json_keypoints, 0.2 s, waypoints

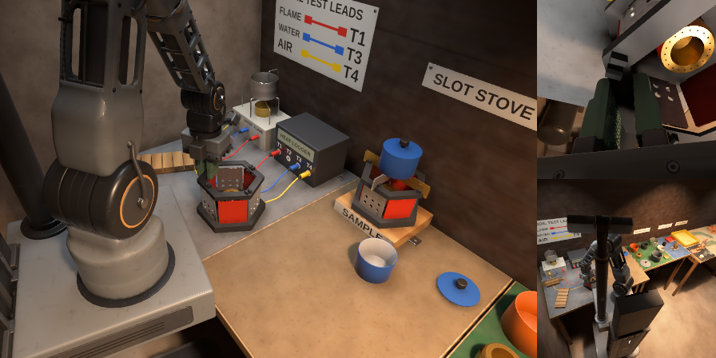R 275 221 972, -1 -1 -100, 67 -74 0, 15. Base. Camera 88 -449 1485, 36 70 -62, 90 -43 4
{"arm": {"points": [275.9, 221.9, 1091.5, 262.7, 233.8, 971.6, 286.4, 207.7, 971.6]}, "base": [0.0, 0.0, 0.000]}

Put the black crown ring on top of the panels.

{"arm": {"points": [275.3, 222.7, 1086.8, 267.3, 228.8, 966.8, 280.7, 213.9, 966.9]}}
